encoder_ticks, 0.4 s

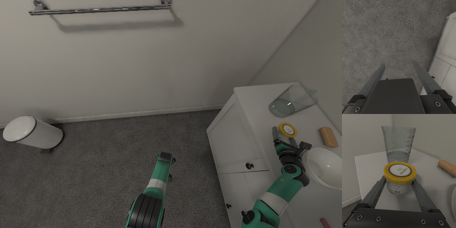R joints 67 3 99 -151 37 -28, 260 -636 945, 61 -70 -35, -76 -64 -4, 68. L joints -33 45 8 0 -53 33, 337 -20 712, 0 0 -100, 0 -100 0, 80. Torso joints 320. Base. Camera 261 -21 1538, 44 -16 -88, -34 -94 0
2815,2086,3169,333,2473,1727,68,1671,2555,2143,2047,1444,2426,80,320,0,0,2048

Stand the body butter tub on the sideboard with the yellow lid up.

2807,2073,3117,387,2388,1646,62,1671,2554,2145,2048,1444,2425,80,320,0,0,2048
